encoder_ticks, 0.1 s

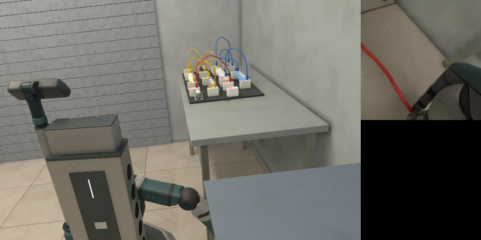R joints 99 92 60 -9 -11, -32 -643 72, -11 1 -99, -1 -100 -1, 0, tips 15 40 125, 16 57 127, 6 44 65. Torso joints 142. Base. Camera -983 -433 1371, 92 9 -39, 5 -99 -10
3173,3093,2731,1947,1926,0,15,40,125,16,57,127,6,44,65,142,0,0,2048

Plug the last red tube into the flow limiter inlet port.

3173,3093,2731,1947,1926,0,15,48,122,18,44,123,6,44,65,142,0,0,2048
